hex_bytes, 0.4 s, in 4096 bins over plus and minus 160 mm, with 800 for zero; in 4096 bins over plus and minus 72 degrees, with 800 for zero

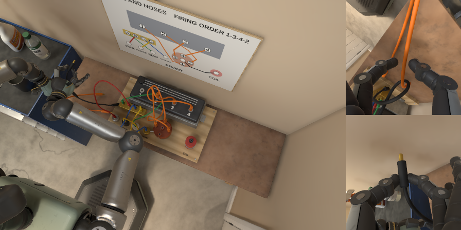R -463 989 518, 3 32 95, 66 71 -26, 7, tips 0 -13 143, 23 78 145, 0 12 145, -23 78 145. L -573 1217 468, 31 93 -21, -21 28 94, 16, tips 0 17 145, 23 -103 129, 0 -16 147, -23 -102 129. Base. Camera 1309, 0 96 29, 100 0 0

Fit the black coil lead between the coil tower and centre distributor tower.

800800800800800800FFF80080080080080080080080080080080080080780B80B800800800E308007F180D80080080080081E7FD800800800800800800
